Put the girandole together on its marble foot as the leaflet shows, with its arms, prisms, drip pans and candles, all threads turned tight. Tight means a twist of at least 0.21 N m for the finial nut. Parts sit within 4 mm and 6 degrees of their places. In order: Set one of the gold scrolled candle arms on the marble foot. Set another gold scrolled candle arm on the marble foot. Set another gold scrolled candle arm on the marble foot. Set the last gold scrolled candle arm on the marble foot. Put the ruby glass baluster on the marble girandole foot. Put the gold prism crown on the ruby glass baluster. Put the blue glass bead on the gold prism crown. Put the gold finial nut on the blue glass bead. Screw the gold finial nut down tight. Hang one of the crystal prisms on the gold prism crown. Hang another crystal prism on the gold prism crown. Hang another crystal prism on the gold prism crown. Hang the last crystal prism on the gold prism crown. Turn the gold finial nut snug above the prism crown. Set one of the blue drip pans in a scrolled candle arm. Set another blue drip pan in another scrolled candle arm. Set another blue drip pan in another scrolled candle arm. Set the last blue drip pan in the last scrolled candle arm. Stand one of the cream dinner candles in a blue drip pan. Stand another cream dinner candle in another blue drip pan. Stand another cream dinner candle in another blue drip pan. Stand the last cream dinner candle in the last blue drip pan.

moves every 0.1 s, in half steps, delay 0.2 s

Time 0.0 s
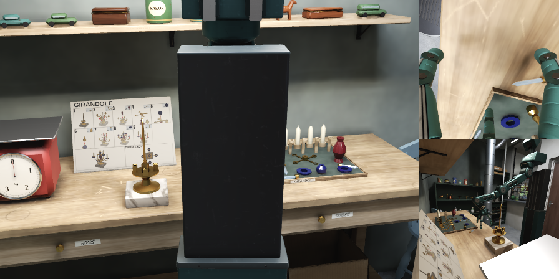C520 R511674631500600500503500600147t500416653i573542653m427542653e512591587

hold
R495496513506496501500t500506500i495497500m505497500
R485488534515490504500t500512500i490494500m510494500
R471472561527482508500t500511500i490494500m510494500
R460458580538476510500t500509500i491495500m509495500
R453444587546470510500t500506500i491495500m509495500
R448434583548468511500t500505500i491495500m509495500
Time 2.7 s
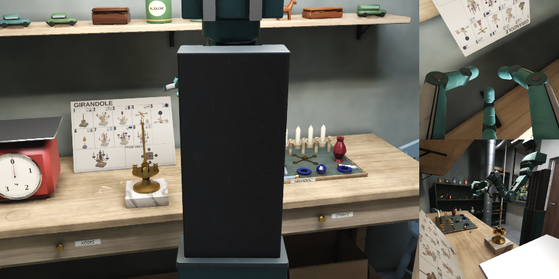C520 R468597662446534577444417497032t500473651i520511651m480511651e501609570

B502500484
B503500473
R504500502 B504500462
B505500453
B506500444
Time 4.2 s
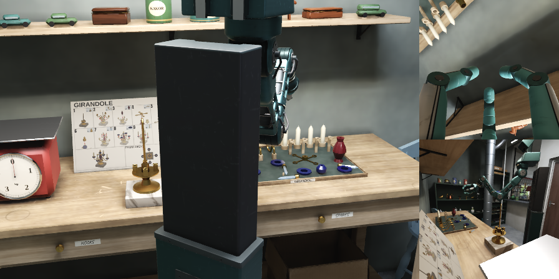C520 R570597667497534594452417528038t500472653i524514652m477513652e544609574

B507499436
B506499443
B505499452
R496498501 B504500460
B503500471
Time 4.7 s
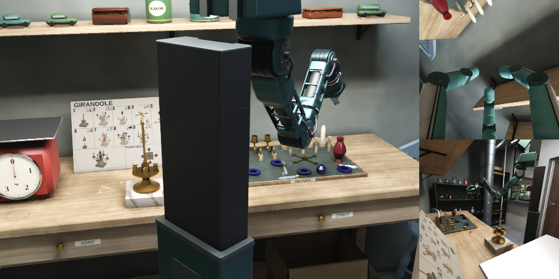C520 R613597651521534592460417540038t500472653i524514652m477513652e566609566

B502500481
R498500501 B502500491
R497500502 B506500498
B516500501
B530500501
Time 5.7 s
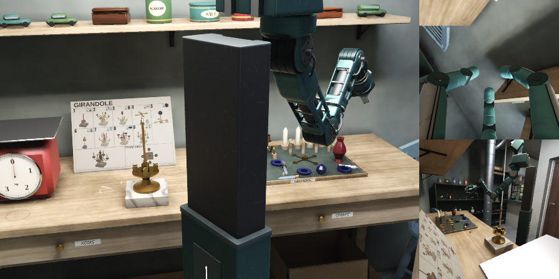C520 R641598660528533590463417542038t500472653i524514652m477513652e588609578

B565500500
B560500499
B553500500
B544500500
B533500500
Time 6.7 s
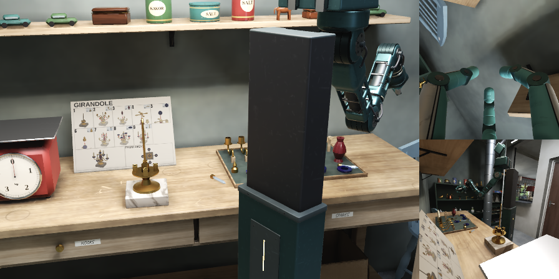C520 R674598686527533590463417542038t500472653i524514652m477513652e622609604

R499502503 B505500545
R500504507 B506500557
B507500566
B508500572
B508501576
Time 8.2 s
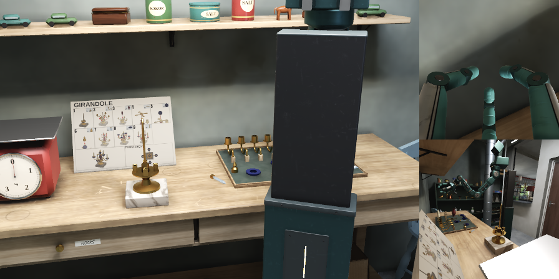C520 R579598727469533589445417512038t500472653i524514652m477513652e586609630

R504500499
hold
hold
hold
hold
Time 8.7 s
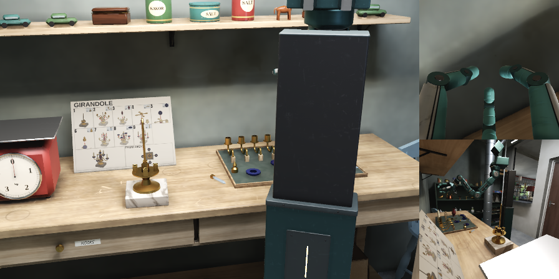C520 R577597727468533589445417511038t500472653i524514652m477513652e585609630

R500508500e500508500
R500520500e500520500
R500532500e500534500
R500542500e500542500
R500552500e499548496
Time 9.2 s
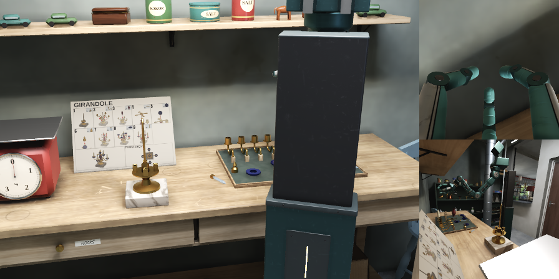C520 R577601727468533589445417511038t500472653i524514652m477513652e585613630

R500552500e501548494
R500546500e501544497
R500542500e500542500
R500542500e500542500
R500542500e500542500
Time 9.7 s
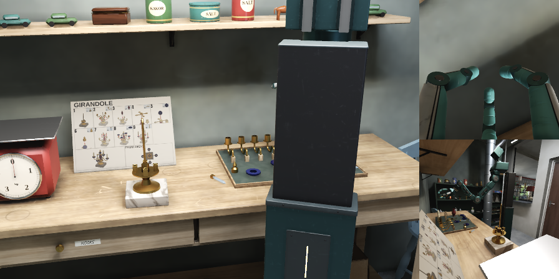C520 R577613727468533589445417511038t500472653i524514652m477513652e585623630

R500540500e500542500
R500540500e501542502
R500540500e501542502
R500542500e500542500
R500542500e500542500
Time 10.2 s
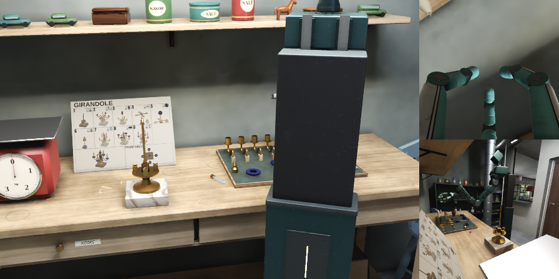C520 R577626727468533589445417511038t500472653i524514652m477513652e585636630

R502542499e500542500
R502536499e499540503
R500526500e500534507
hold
hold
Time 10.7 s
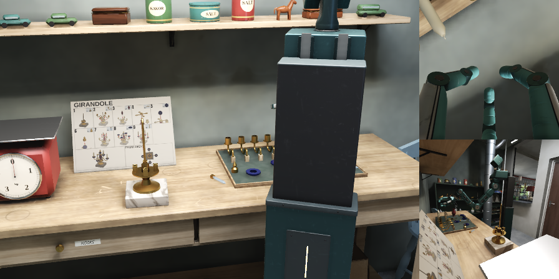C520 R578635727468533589445417511038t500472653i524514652m477513652e585647630

R500500500
hold
hold
R483502504498490494500
R462504509497478485500
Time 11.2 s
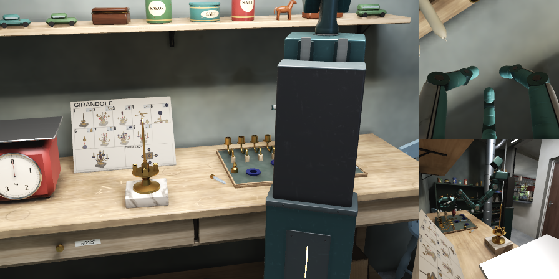C520 R577635727468533589445417511038t500472653i524514652m477513652e585647631

R442504510497466473500
R429504512495458467500
R422506509494454466500
R421506505495452465500
R425506500495452465500
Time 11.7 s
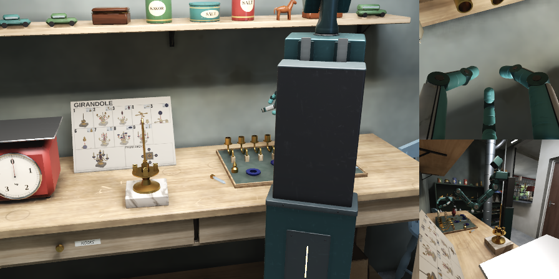C520 R562637730451546574427432494038t500472653i524514652m477513652e580642636

R428506498495452465500
R432508493494452463500
R436508490494452463500
R439508488497452463500
R443510488497452463500
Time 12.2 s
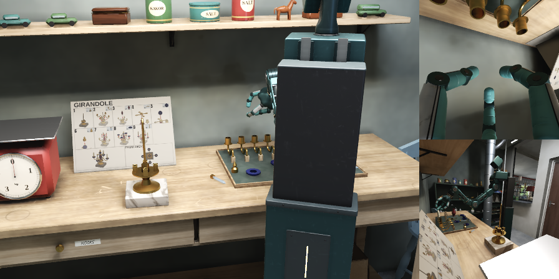C520 R544639728443565550418455465038t500472653i524514653m477513652e573635641

R447512485497452463500
R451514485497452463500
R454522485497452463500
R455532487497454463500
R459550489498460468500
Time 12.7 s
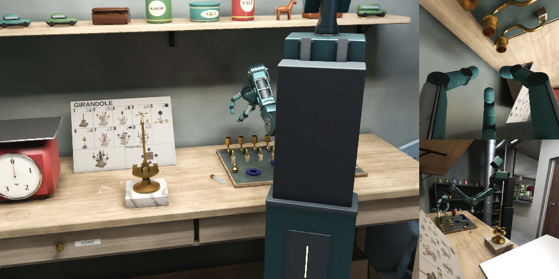C520 R529644724454586521433482428038t500472653i524514653m477513652e561626645

R464564493498468475500
R477562498499480484500
R488550501500490493500
R498528501
R500510500
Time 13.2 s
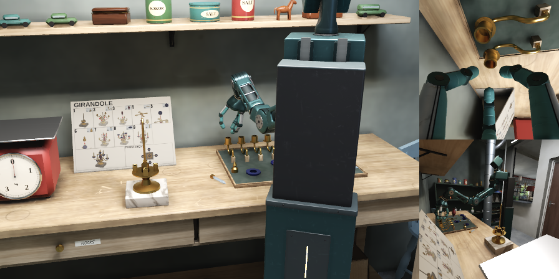C520 R522657722469595509450492414038t500472653i524514653m477513652e555624644

hold
hold
R497520499504492499500
R496540501507482500500
R496546501507478500500
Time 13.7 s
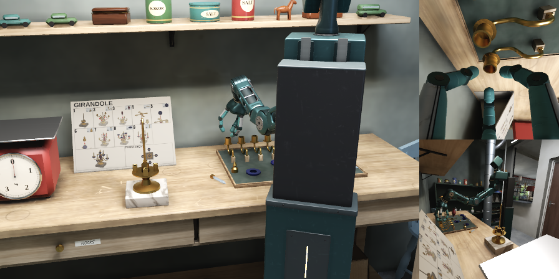C520 R521661722469594510452493412038t500472653i524514653m477513652e555626643

R497536502508480497500
R498522501506488498500
R499508498
hold
Rt500503500i498499500m502499500
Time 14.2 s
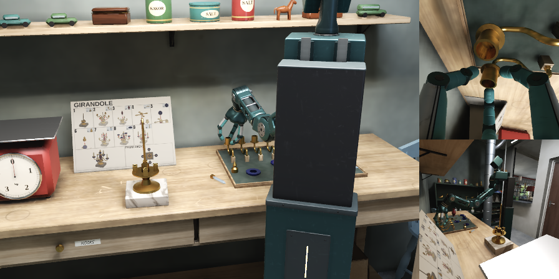C520 R520669722468594510465498406038t500472653i524514653m477513652e557631641

Rt500505500i496497500m504497500
Rt500505500
Rt500505500i495497500m505497500
Rt500505500i495497500m504497500
Rt500505500i495497500m505497500
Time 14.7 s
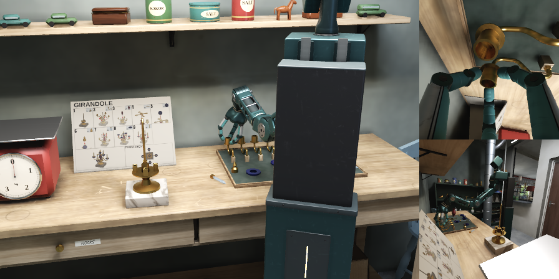C520 R520669722468594510465498406029t500477653i520512653m480511653e557631640

Rt500505498i494497497m506497497
Rt500514492i482490489m518489489
Rt500524486i472484480m529483479
Rt500526485i469482477m531482477
Ri470483478
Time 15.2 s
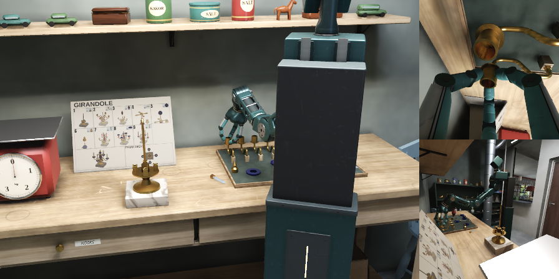C520 R520669722468594510465498406021t500481652i517510651m484509652e557631640

Ri470483479m529483479
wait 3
R499498503490498499500
R501498504481498496500
R501496504478500496500
R499492503481500496500
R500482500487500499500
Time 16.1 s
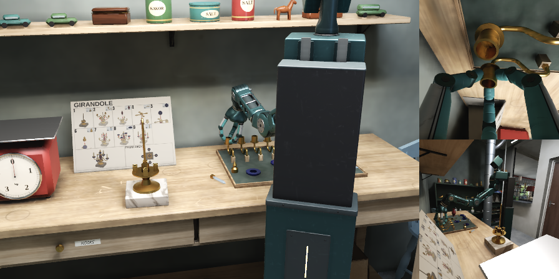C520 R520669722470595503466492406021t500481652i517510652m485509651e556625644

R502470499i469481477
R502460499501500502500
R501452502504500502500t500523487i468481475
R500458500
hold
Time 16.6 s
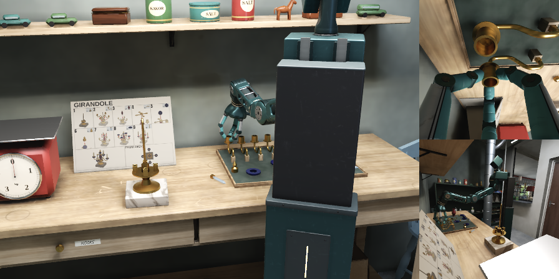C520 R521665722472596494465484408020t500482651i518510653m486508651e555617648

R499472498
hold
R498480501i468480475m526485480
Ri468480475
R497486499i468480475
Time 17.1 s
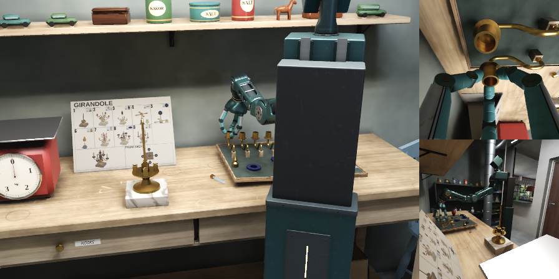C520 R521661722471596495465485408019t500482651i518511653m487508651e555617648

Ri468480475
R497490499i467479475m526486481
R497496499i467479475m526486481
R500502500i468479475m526486481
R500504500i468479475m526486481
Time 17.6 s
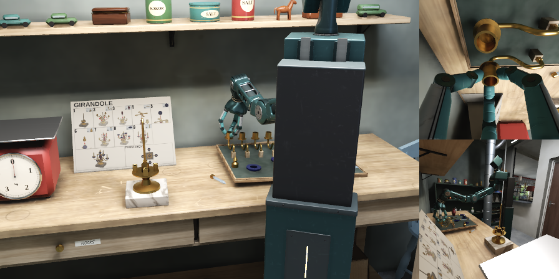C520 R521662722471596495465484408019t500482651i518511653m487508651e555617648

R500504500t501523488i468479475m527487481
R501504497t501523488i468479475m527487481
R501502497t501523487i467478474m527487480
R502502499t501523487i467478473m527487480
R502500499t501523487i467478474m527487480
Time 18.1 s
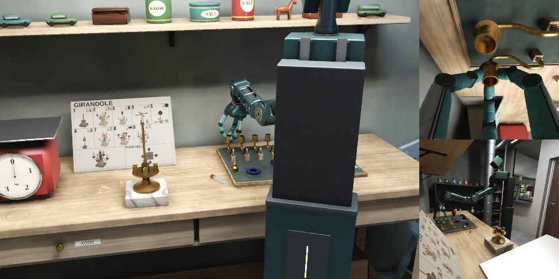C520 R520666722471596495465485408020t500482651i518511653m486508651e555618648

R503500498t501523487i468478474m527487480
R503502498t501523487i468478474m527487480
R503504498t501523488i468478475m527487481
R502504499t501523488i468478475m527487481
Rt501523488i468478475m527487481
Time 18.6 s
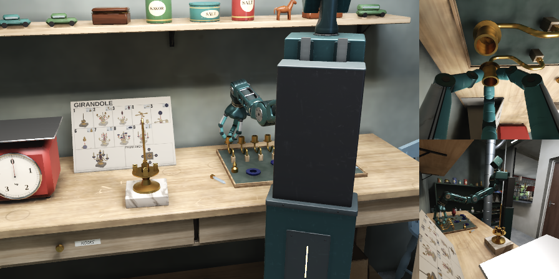C520 R520667722471596496465485407020t500482651i518511652m486508651e555618648

R502504496t501523488i468478475m527488481
Rt501523487i468478474m527488481
Rt501523487i468478474m527488481
Rt501523487i468478474m527488481
R502502499t501523487i468478474m527488481
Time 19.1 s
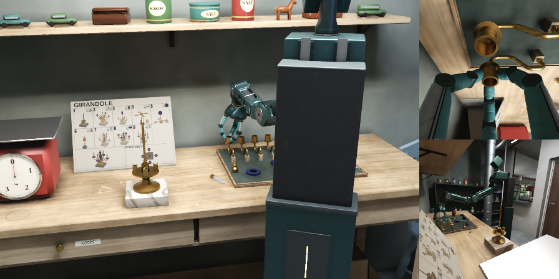C520 R520667722471596496465485408020t500482651i518510652m486508651e555618648

R501504502496498501500t501523488i468478475m527488482
R499508503487498499500t501523488i468478475m527488482
R501506504484500498500t501523488i468478475m527488482
R501502502487500499500t501523488i468478475m527488482
R501500497493500500500t501523488i468478474m526489482e495430521
R502498496t501523488i468478474m526489482e496462512
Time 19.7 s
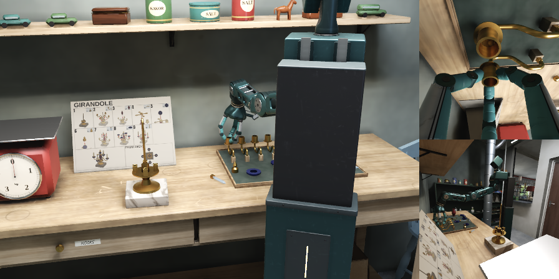C520 R520669723472595488465478409020t500482651i518510652m486508652e554604653

R502498496t501523488i468478474m526489482
R502498496t501523488i468478474m526489482
Rt501522488i468478474m526489482
Rt501522488i468478474m526489483
Rt501522488i468478474m526489483
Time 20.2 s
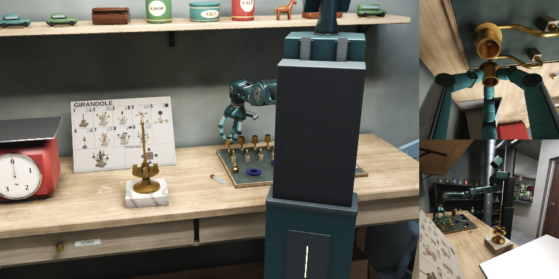C520 R520668723472595486465477409020t500482651i518510652m486508652e554602653

Rt501522488i468478474m526489483
Rt501522488i468478474m526489483e497468507
Rt502522488i468478474m526490483
R502496499t502522488i468477474m526490483
R502494499t502522488i468477473m526490483
R502492499t502522488i468477473m526490483
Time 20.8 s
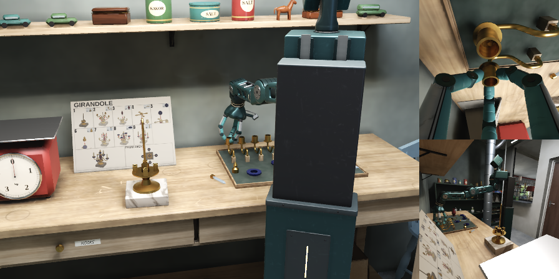C520 R520669722472595486465476409020t500482651i518510652m486508652e554599653

R502490499t502522488i468477473m526490483e497480507
R502488499t502522488i468477473m525490483
R502486499t502522488i468477473m525490483
R500486500t502521489i468477473m525491484e498480508
R500484500t502521489i468477473m525491484e497462509
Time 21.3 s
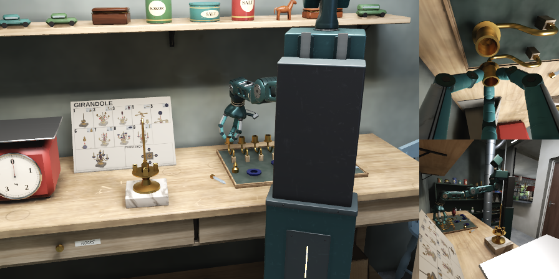C520 R521667722472595486465476409020t500483651i518511652m486508651e554600653

R500482500t502521489i468477473m525491484
R500480500t502521489i468477473m525491484
R502476499t502522489i468477473m525491484e498476508
R502474499t502522488i468477472m525491484
R502474499t502522488i468477472m525492484
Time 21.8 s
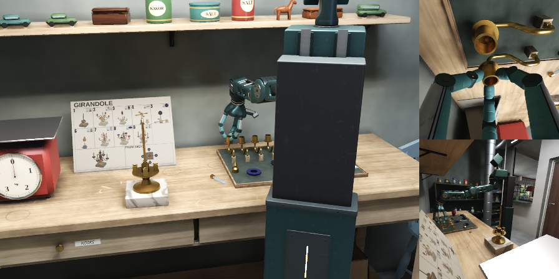C520 R521666722472595486465476409020t500482651i518511652m486508652e554596653

R499482496t502522488i468477473m524492485
R497480499498498501500t502522488i468477473m524492485e496462505
R499482498t502522488i468476472m524492485e495452511
R499480498t500524486i468481477m528484478e496470505
R499484496e498490504
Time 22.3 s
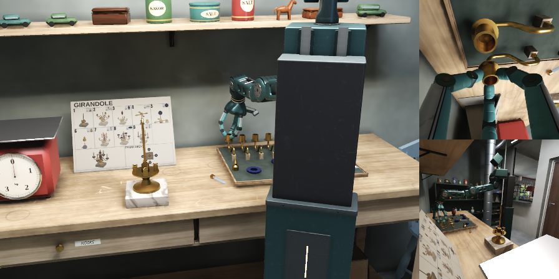C520 R521664722473595485465476409020t500482651i518511652m486508652e554595653

Re499496503
R499486498
Ri466481476m526485479
hold
hold
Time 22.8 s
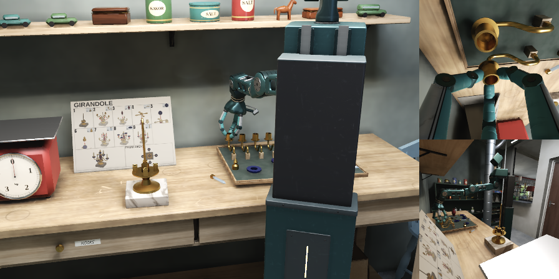C520 R521663722473595485466476409019t500482651i519511653m487507651e554592654

R501490497
R501502497e499512503
R501516497e498524501
R501522497e499528503
R502514499e499522503
R503510498e498514501
Re500506500
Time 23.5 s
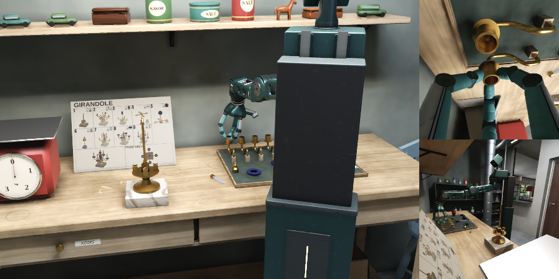C520 R520667722472595485466476409019t500483651i519511653m487507651e553597654

hold
hold
R502504496500500500500
R502490499
Re499496503
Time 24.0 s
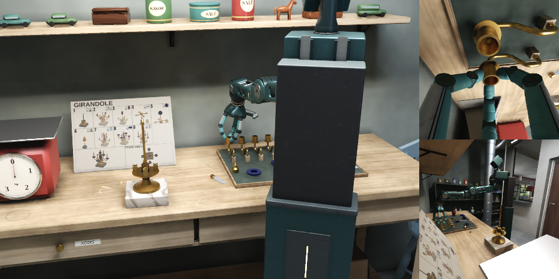C520 R520667722472595485466476409019t500483651i519511653m487507651e553598654

hold
Rt500522488i466480475m527486479
Rm527486479
R500506500t500513494i480488489m516492490
R500506500t500501499i498499499m502499499
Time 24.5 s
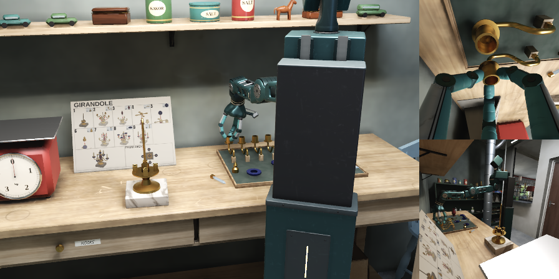C520 R521666722473595485465476409019t500483651i519511653m487507651e553598654

Rt500499500i501500500m499500500
Rt500499500i501501500m499500500
Rt500499500i501501500m499501500
Rt500498500i502501500m499501500
Rt500493500i504502500m492505500
Rt500491500i503502499
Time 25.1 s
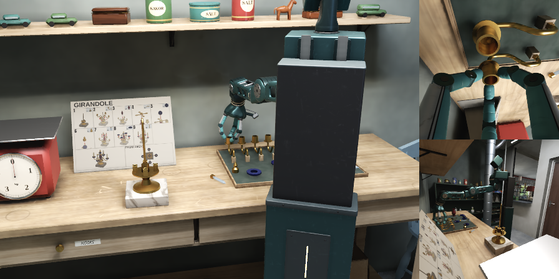C520 R521667722472595485466476409025t500479652i522512653m485509652e554598654

hold
Rt500499501
R501492502e501510497
R503474501m499501500
R500454500499506503500i499500500
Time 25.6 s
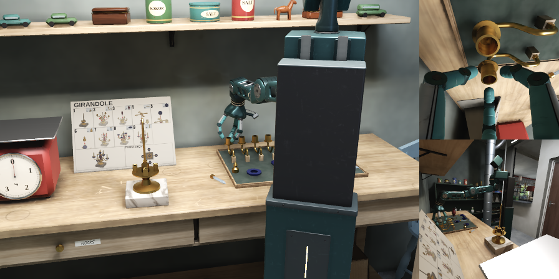C520 R521667722472595485466476409039t500471652i525514652m477513652e554599654

R490434499498516511500
R477428501496528522500
R462440504492540532500
R454456507490548536500
R453466510489552537500
